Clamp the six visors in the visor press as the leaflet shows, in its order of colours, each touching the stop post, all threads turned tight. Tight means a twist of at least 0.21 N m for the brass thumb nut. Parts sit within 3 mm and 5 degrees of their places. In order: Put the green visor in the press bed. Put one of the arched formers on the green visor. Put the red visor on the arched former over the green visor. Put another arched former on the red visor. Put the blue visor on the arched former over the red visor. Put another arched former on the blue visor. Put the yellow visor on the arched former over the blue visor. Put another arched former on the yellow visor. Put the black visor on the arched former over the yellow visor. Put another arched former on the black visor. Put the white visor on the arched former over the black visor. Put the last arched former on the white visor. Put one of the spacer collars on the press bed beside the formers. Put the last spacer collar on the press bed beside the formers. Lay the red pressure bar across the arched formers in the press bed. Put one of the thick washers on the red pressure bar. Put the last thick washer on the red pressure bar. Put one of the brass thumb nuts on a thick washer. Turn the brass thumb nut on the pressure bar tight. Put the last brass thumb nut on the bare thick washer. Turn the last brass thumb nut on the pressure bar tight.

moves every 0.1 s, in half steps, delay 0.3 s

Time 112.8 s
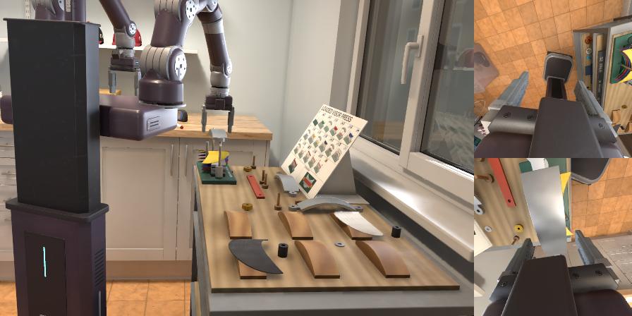C514 R485571641498600503402499480086e469459599 L398544657500600501595500470094e374441610

R515516388497446499500
R514516389499446498500
R513514387499446498500
R513514384496446498500
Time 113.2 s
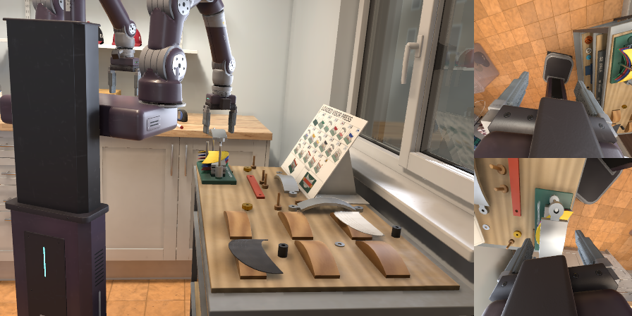C514 R488570622497600502414499450086e470455587 L398544656500600501595500470094e374441610

R512514383496446498500
R513514387497446499500
R513516387497446499500
R513516387496446498500
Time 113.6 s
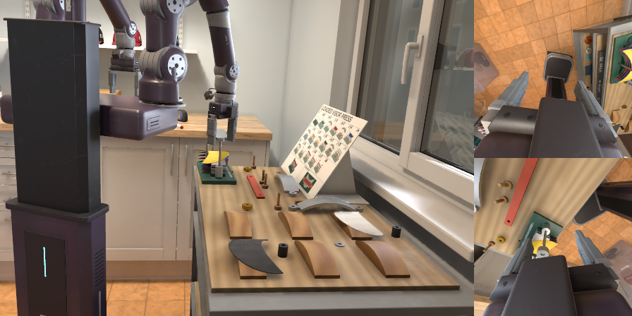C514 R491574598498600502440500420086e472453576 L398544657500600500595500470094e374441610

R514514389496446498500
R514514389496446498500
R515516388498446497500
R515514388498446497500
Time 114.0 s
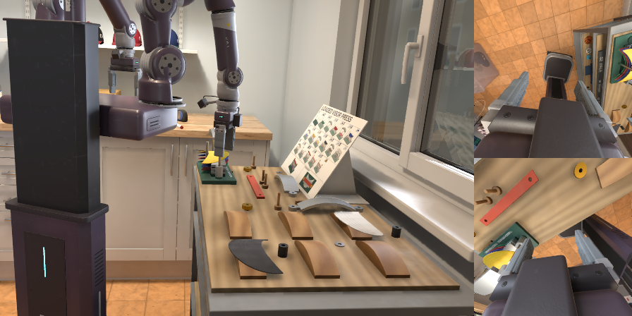C514 R494577575498600501476500403086e476453565 L398544656500600501595500470094e374441610

R515512388497446499500
R516512389497444499500
R518510388499446498500
R520508387499446498500
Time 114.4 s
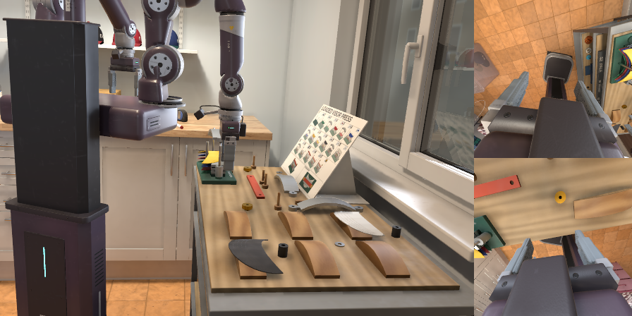C514 R497581551500600500515500401086e485455551 L398544656500600501595500470094e374441610

R520508387496446498500
R521508386496446498500 Le498506494
R520508384497446499500e501516420
R520512384497446499500
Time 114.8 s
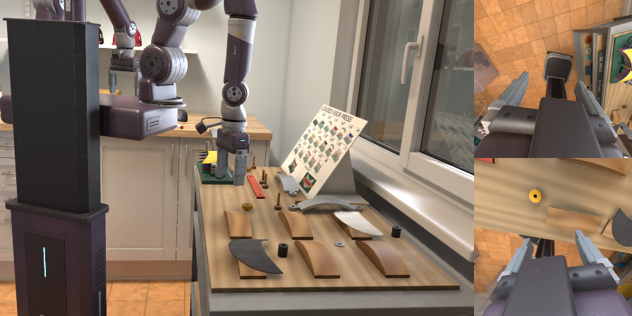C514 R500585528500600501553501415086e494458530 L398544656500600501595500470094e374441610

R523512378499442498500
R521512382501444497500
R511512396499450498500
R511510413497458499500
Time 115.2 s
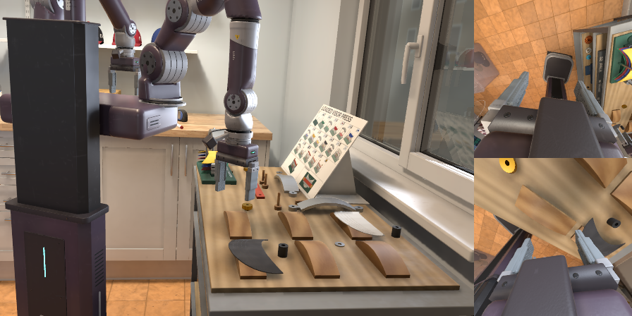C514 R503588505500600500581500442086e494462513 L398544656500600501595500470094e374441610

R507508439497470499500
R504504471497486499500
hold
hold
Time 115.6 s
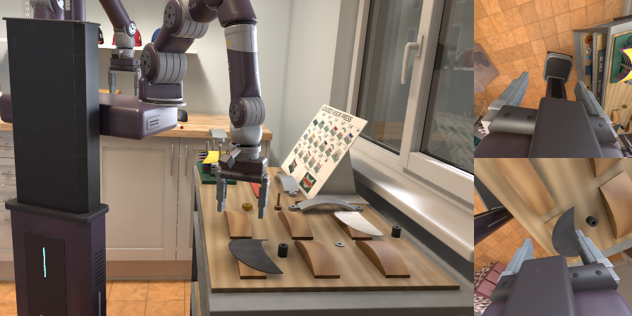C514 R507591483500600502597500475086e490468502 L398544656500600501596500470094e374441610

R498498501
hold
hold
R498498501
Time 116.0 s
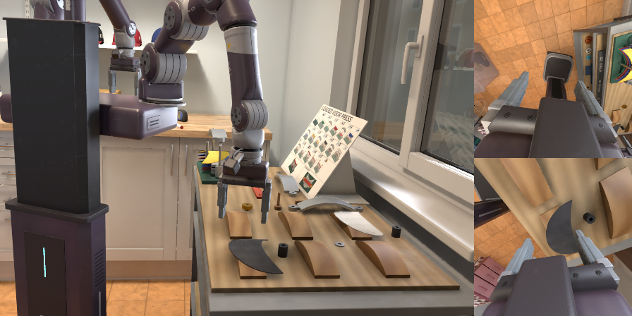C514 R507591479500600501598500482086e490470500 L398544656500600501595500470094e374441610

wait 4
R499498503
hold
hold
R498486497500522500495
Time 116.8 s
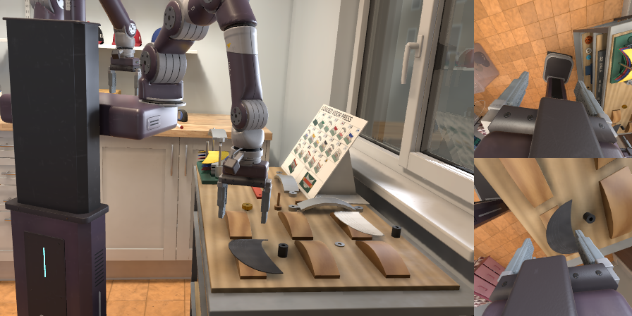C514 R507591479501600501598500481086e490470500 L398544656500600501595500470094e374441610

R502476492502546499500
R504480488503562498500
R503492486503570498500
R503500483503574498500
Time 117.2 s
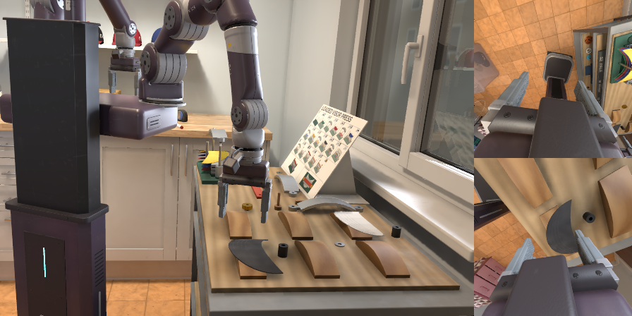C514 R508590479500600501597500475081e490469501 L398544656500600501595500470094e374441610

R503500483502574499500
R504498485502574499500
R504498485502574499500
R504498485500574500500
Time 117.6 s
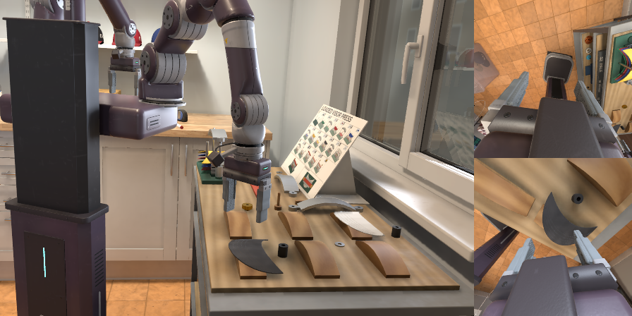C514 R509588475503600502573499432081e488469500 L398544656500600501595500470094e374441610

R503498483500574500500
R503498483500574500500
R503498483500574500500
R503498483499574498500
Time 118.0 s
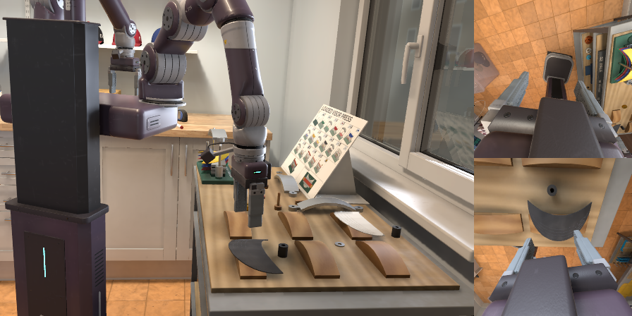C514 R510588472504600501526500403081e488470498 L398544656500600501595500470094e374441610

R503498486499574498500
R503498486499574498500
R503498483498572497500
R505498482494572495500
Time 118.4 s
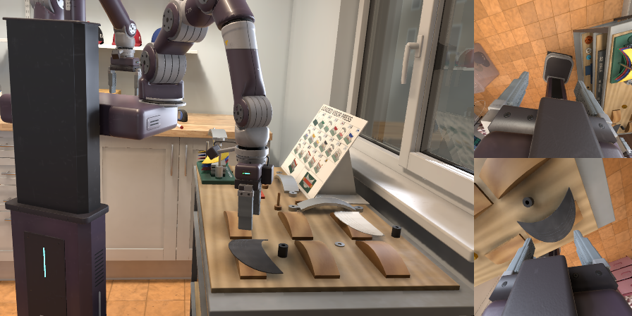C514 R511588468504600499471500404081e488471497 L398544656500600501595500470094e374441610

R503498483492568491500
R503498486492556491500
R502498489491542494500
R501498494496524498500
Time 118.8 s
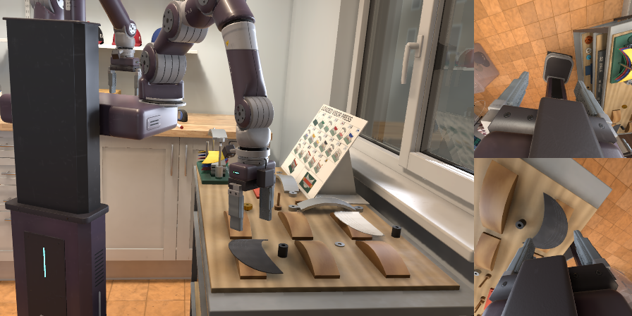C514 R512588464505600494426500433081e488471497 L398544656500600501595500470094e374441610

hold
hold
hold
hold
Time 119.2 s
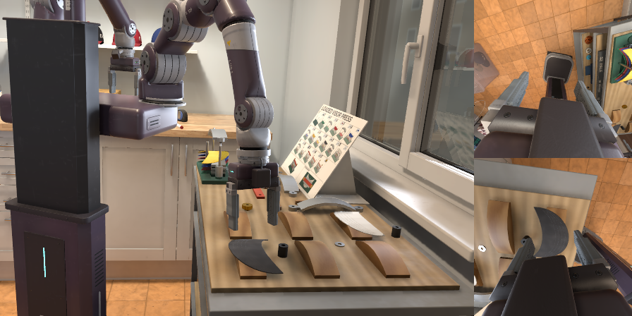C514 R512588462506599488408500460081e488471498 L398544656500600501595500470094e374441610

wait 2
R499522498497500499500
R499546496
R500556493
R500550493500498500500
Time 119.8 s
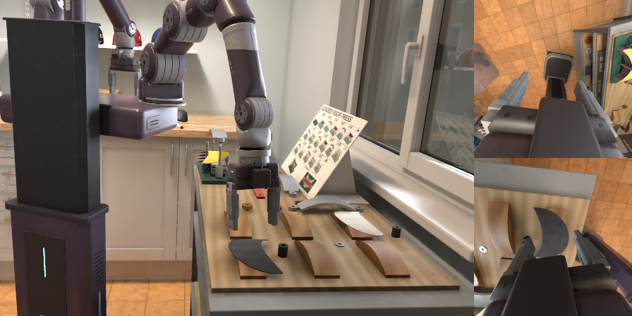C514 R512589461506599488408501460081e488471497 L398544656500600501595500470094e374441610

R499536496
R499522498
R499516498
R500514500
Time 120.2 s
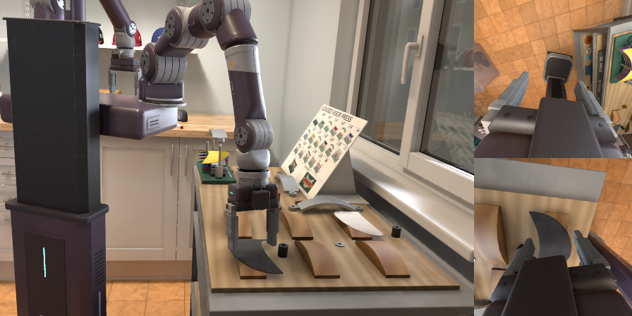C514 R513600460506599488409500459081e491480494 L398544656500600501595500470094e374441610

R500508500
hold
hold
hold
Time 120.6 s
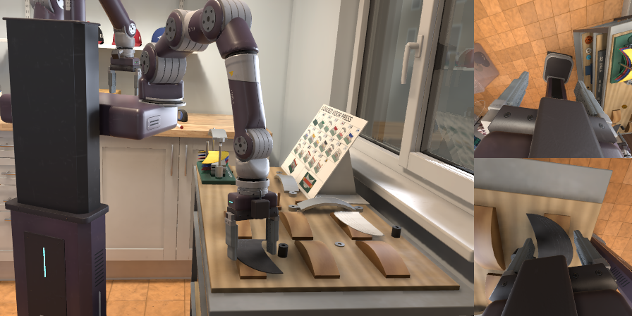C514 R513604459506599487409500459081e492485492 L398544656500600501596500470094e374441610

R498500501
hold
R498500501
hold
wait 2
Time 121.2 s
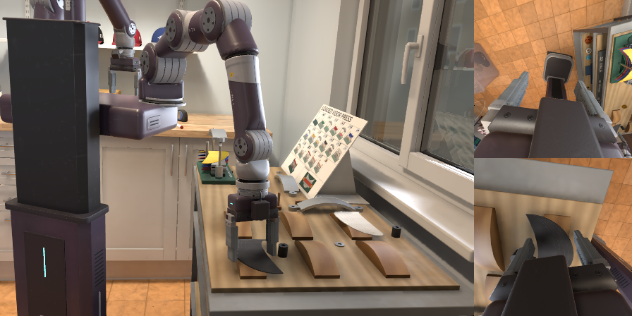C514 R513605459506599487409500459081e492485492 L398544656500600501595500470094e374441610

R499498503500500500460
R499498503500500500460
R498498501500500500460
R498498501500500500490
R498498501500500500490
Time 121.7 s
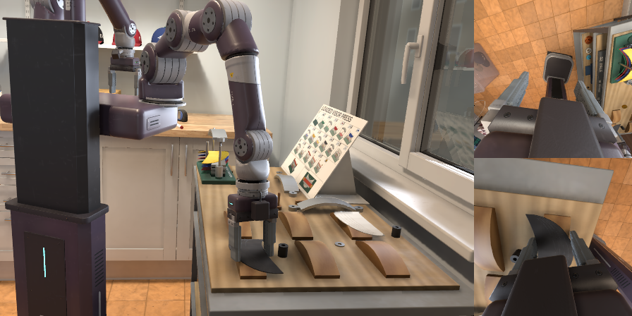C514 R513605459506599487409500459066e492485492 L398544656500600501595500470094e374441610

R498498501500500500490
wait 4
R496476505
R495452511
R494428519500496500500
R492420534501488502500
R487438567504470502500
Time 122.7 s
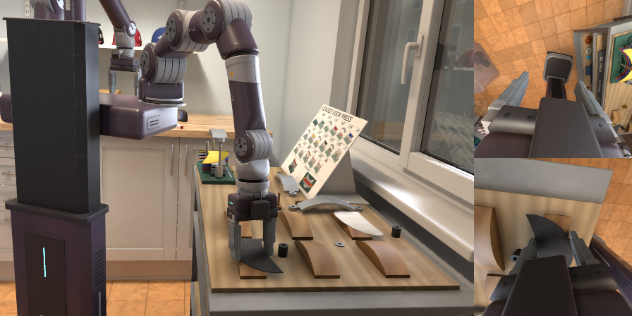C514 R513603459506599487409500459066e491484493 L398544656500600501595500470094e374441610

R483468596505454504500
R484484611505448504500
R481486614506446505500
R481482614506446505500
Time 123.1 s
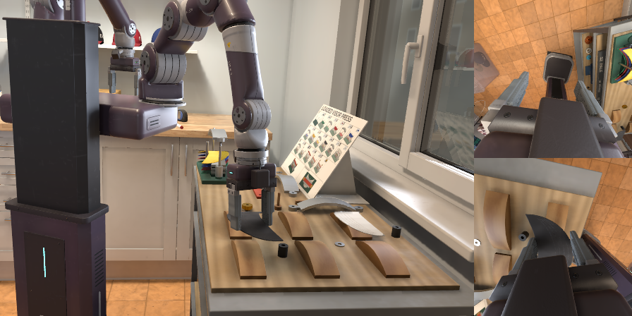C514 R511589467507599488413500450066e489470499 L398544656500600501596500470094e374441610

R480480613506446508500
R479478611506446508500
R479476611506444508500
R482476612505446507500e512470564 Le500502500
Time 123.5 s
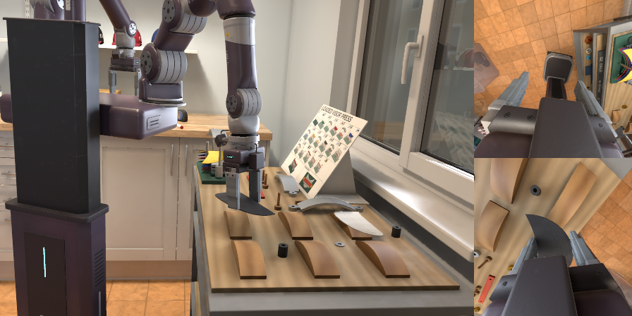C514 R508586490507600494439499421066e490462509 L398544656500600501595500470094e374441610

R482474612505446507500e511472573
R482474609502446506500
R481474607502446503500
R484472608504446502500
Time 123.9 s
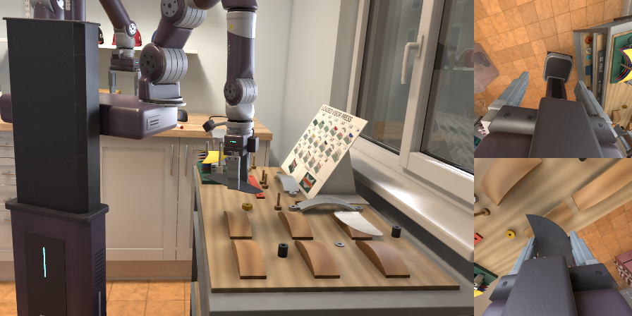C514 R504581514503600498474499403066e492455522 L398544656500600501595500470094e374441610

R484472608504446502500e459478593
R483470606501446502500e444478589 Le502496503
R483470603501444502500e428480583 Le503492505
R485470605498444501500e440484575
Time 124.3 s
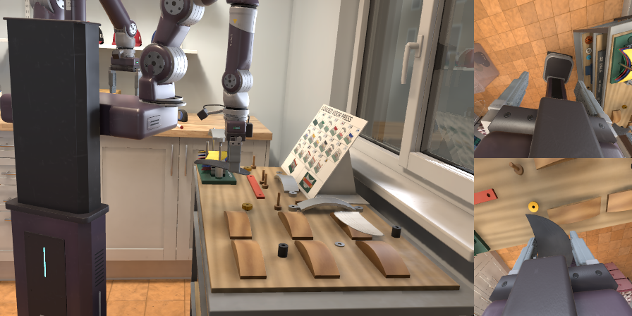C514 R501577537501600499513499401066e492450540 L398544656500600501595500470094e374442610

R481476610501446502500e459486567
R481476610504446502500
R481478610504446502500
R482478609504446502500
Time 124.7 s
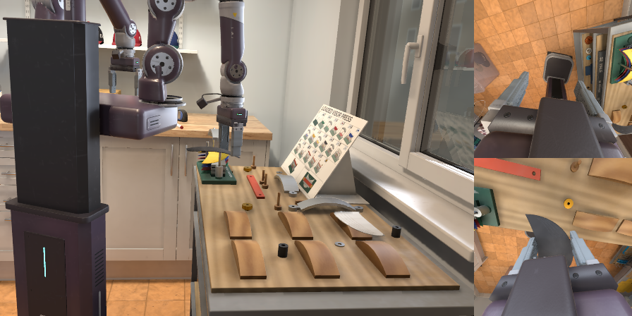C514 R498571560501600498551498414066e481446558 L398544656500600501596500470094e374441610

R482480609504446502500
R482486612504446502500
R482492612506444501500
R482496612507444500500
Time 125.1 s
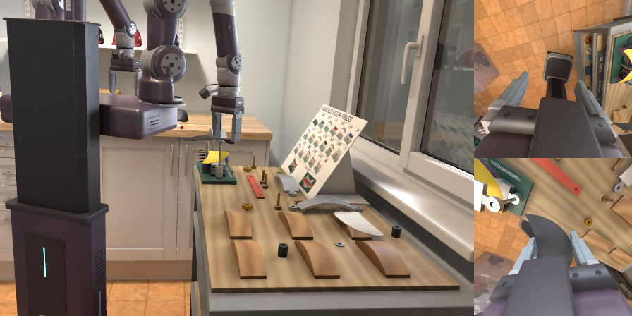C514 R495566583501600498580498440066e473444570 L398544656500600501595500470094e374441610

R482500612510444500500
R481502614511444502500
R481502614513446501500
R480502613513446501500
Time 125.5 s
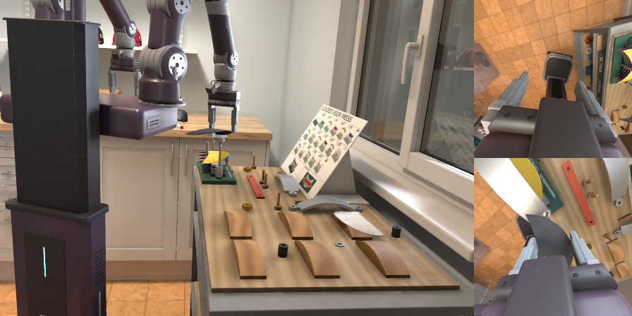C514 R491564606501600500597499477066e470445581 L398544656500600501595500470094e374441610

R481500610514446503500
R483500592512454504500
R487500569509466503500
R493498539507480503500
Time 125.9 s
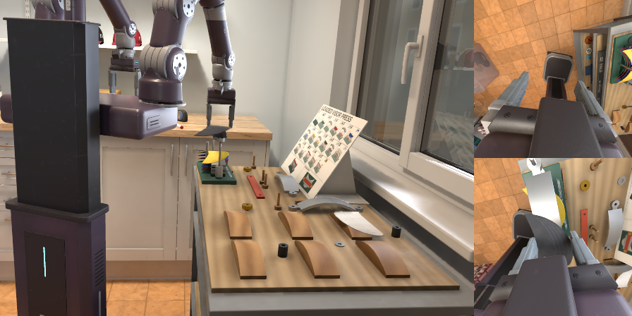C514 R488565631499600507599500516066e470450592 L398544657500600501595500470094e374441610

hold
hold
hold
R497498499
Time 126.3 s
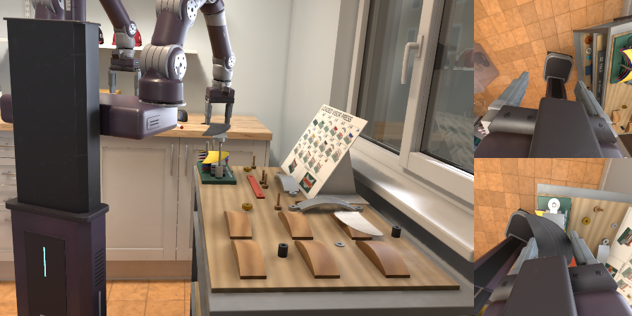C514 R485566646494599512591500541066e470454598 L398544657500600501595500470094e374441610

hold
hold
hold
hold
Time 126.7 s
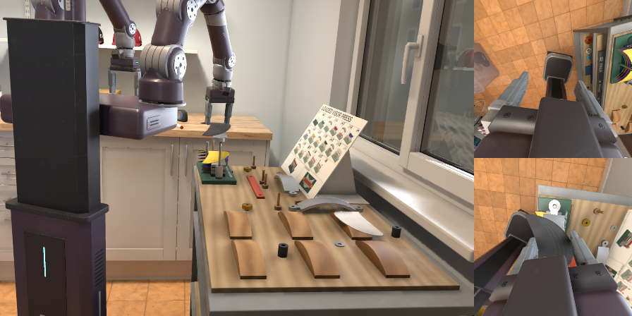C514 R485565646494599513591500542066e470454598 L398544656500600501595500470094e374441610

hold
R499498496
R501500494
hold
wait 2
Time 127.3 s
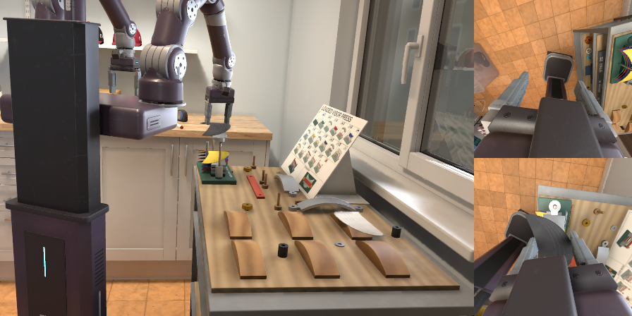C514 R485565646494599513591500542066e470454598 L398544656500600501595500470094e374441610

R499526498498500497500
R498556497494500495500
R499574498493502493500
R501574497494502492500
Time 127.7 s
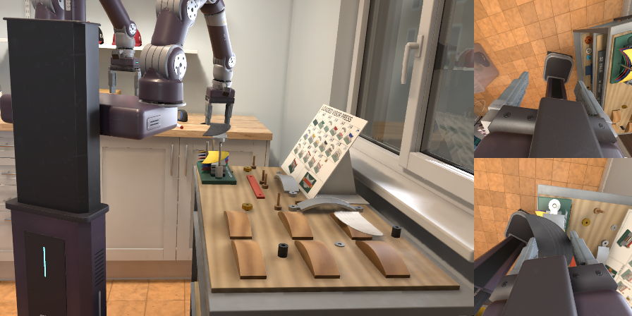C514 R485566646494599513591500541066e470454598 L398544656500600501595500470094e374441610

R499562496
R499544496
R499522496
hold
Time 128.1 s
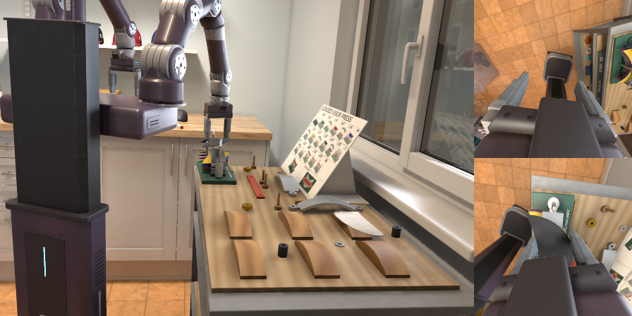C514 R485582646499600507591498541066e471464606 L398544657500600501595500470094e374441610

hold
R499498498499500498500
hold
hold
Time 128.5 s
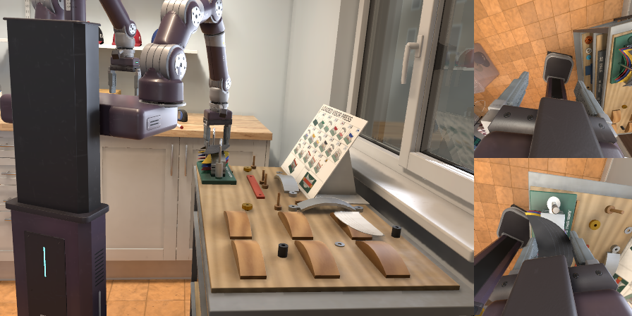C514 R485586645499600507591498541066e472468609 L398544656500600501595500470094e374441610

hold
R494502499505496504500
R491506501510490508500
R494510502509492506500
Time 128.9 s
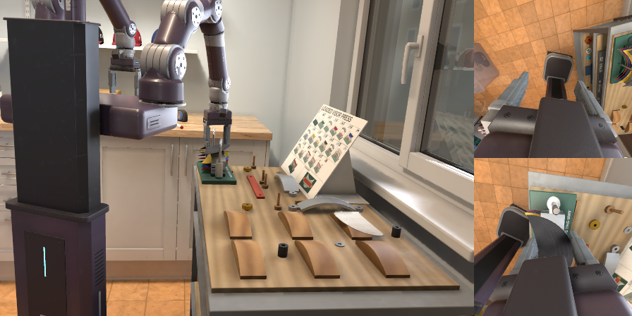C514 R485586645500600507591497541066e472468609 L398544657500600501595500470094e374441610

R497512499505496504500
R496510498
R495506496
hold
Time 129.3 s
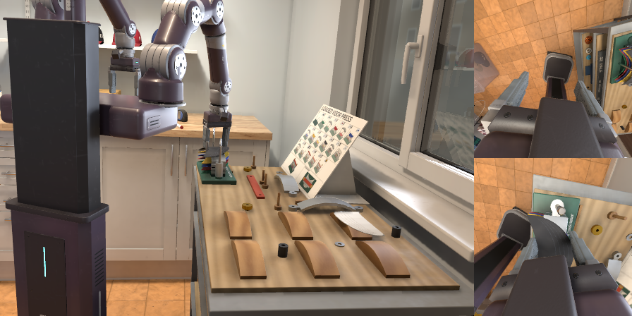C514 R484588646496599512589499545066e473469609 L398544656500600501595500470094e374441610

hold
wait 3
R496502498500500500512
hold
R500500500
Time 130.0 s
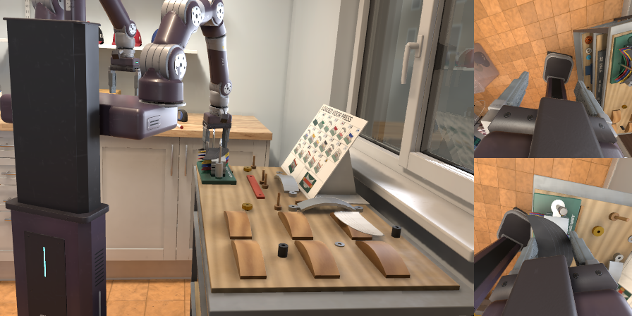C514 R484589646495599512589499546066e474470609 L398544656500600501595500470094e374441610

hold
hold
hold
hold
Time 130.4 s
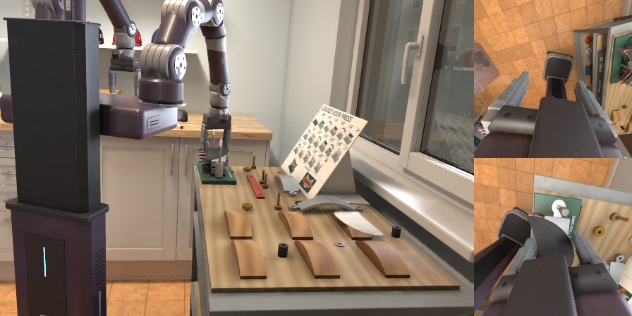C514 R484589646495599512589499546078e474470609 L398544657500600501596500470094e374441610

hold
R499462498
R501428494500502500500
R521428474500514500500
R543450449499528498500
R560478432497540499500
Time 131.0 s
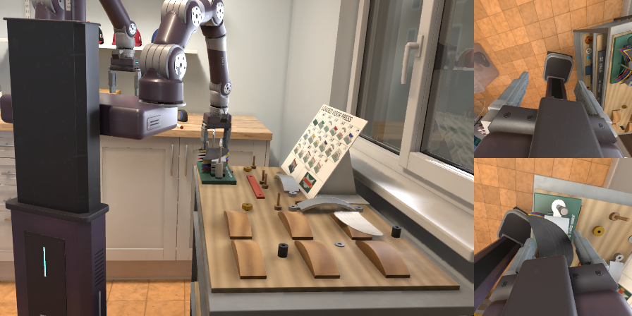C514 R484587646495599512589499546078e473468608 L398544657500600501595500470094e374441610

R572500421496548501500
R576512416494552499500
R575514415494552499500
R575514415494550499500
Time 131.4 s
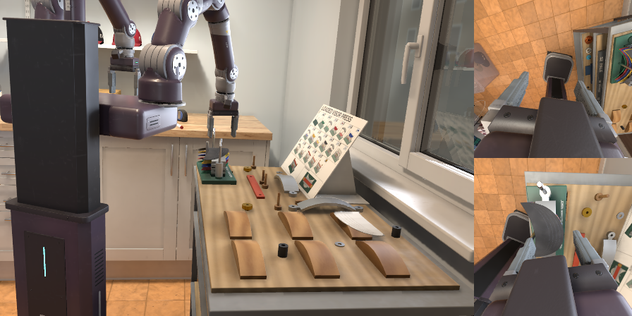C514 R492576637498599513596498529078e475459599 L398544656500600501595500470094e374441610

R574514413494550499500
R574514413496552501500
R575514415496552501500
R575514415494552499500
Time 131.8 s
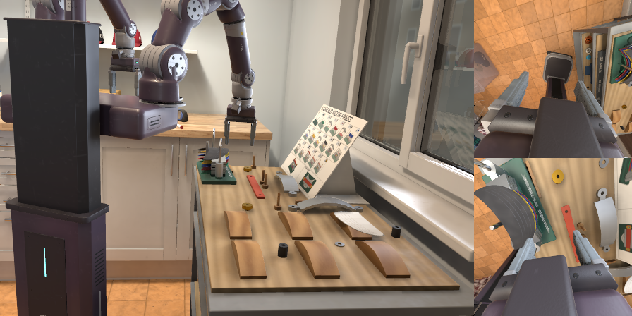C514 R508579620501599510600500492078e485459591 L398544656500600501595500470094e374441610

R575514415494552499500
R573514416496550501500
R572512414496550501500
R575512415496552501500
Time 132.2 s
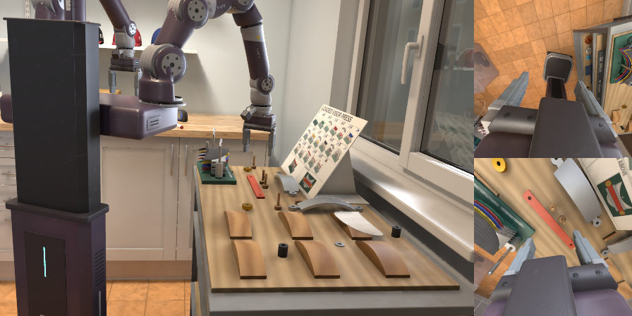C514 R524582602503600507590500456078e496462582 L398544656500600501595500470094e374441610

R573512416497552502500
R573512416497552502500
R572514414496550501500
R573514416496550501500
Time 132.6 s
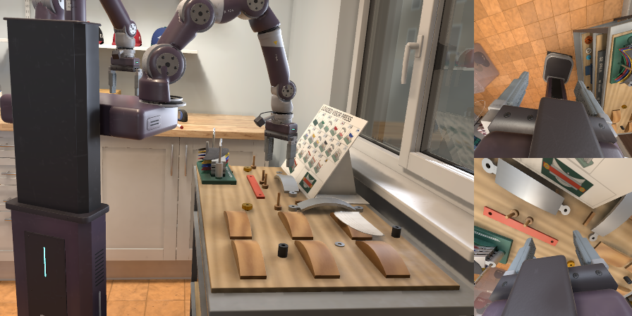C514 R540585584503600503568500426078e506467572 L398544656500600501595500470094e374441610

R570512418498550501500
R559508431498542501500
R544506448498532501500
R523502470499518498500
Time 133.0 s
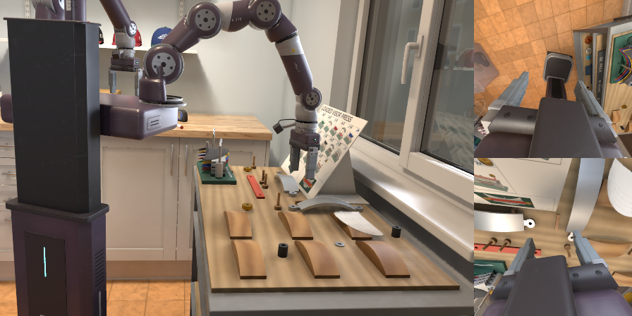C514 R556588567501600501536500407078e515474561 L398544656500600501595500470094e374441610

R507500488
R499498498499502498500
R497498499
hold
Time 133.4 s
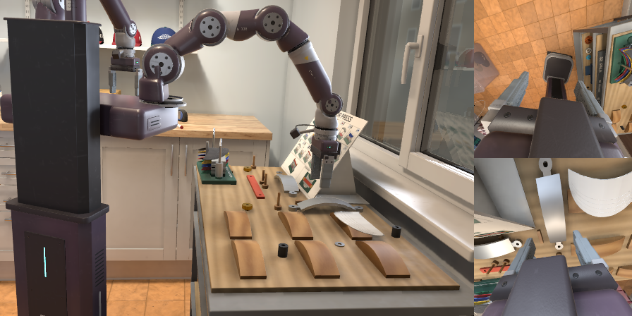C514 R566590556499600500513501401078e520480555 L398544656500600501595500470094e374441610

hold
hold
hold
hold
hold
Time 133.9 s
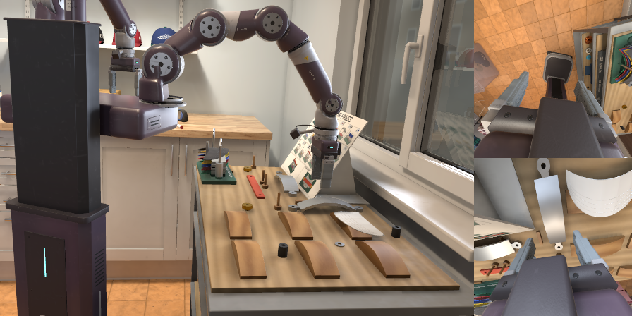C514 R566590556500600500513500401078e520481555 L398544656500600501595500470094e374441610

R497496499
hold
hold
R497498499
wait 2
R497522495500500500488
R496548491
R496556491
R497550495
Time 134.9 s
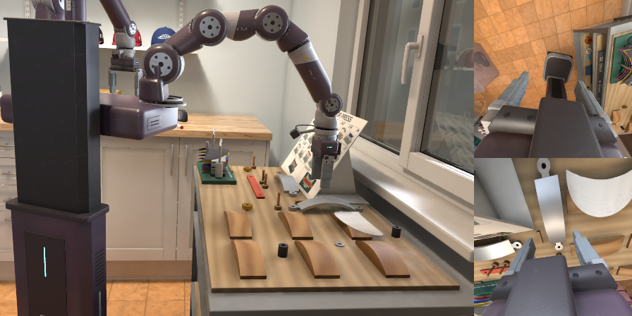C514 R566591556500600500513500401078e520480555 L398544656500600501595500470094e374441610

R496540498
R497528499
R497512499
hold
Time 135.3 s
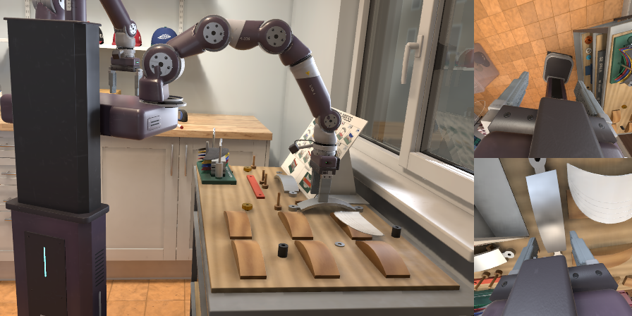C514 R566602554499600500513500401066e523489554 L398544656500600501595500470094e374441610

R497498499
hold
R499498498500500500460
R499498498500500500460
R497498499500500500460
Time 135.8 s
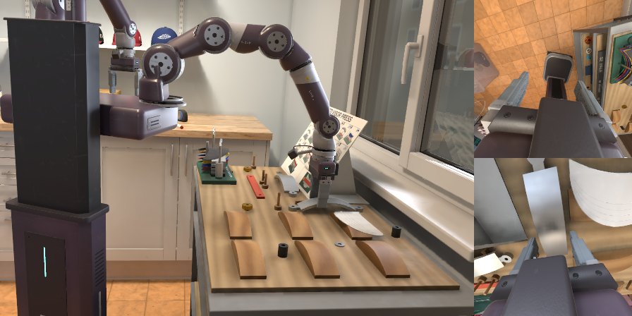C514 R566605554500600500513500401066e523492554 L398544656500600501596500470094e374441610

R497498499502500499490
R497498499502500499490
R497498499500500500490
hold
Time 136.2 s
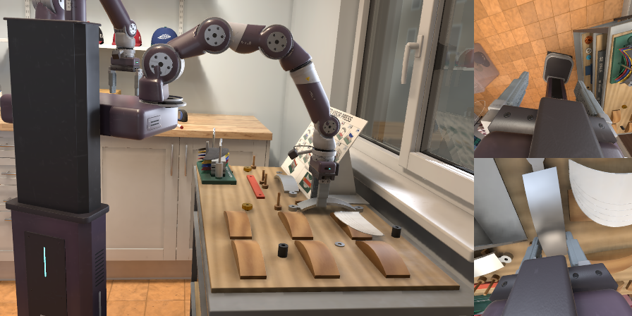C514 R566605554500600500513500401050e523492554 L398544656500600501595500470094e374441610

hold
hold
hold
R497476499
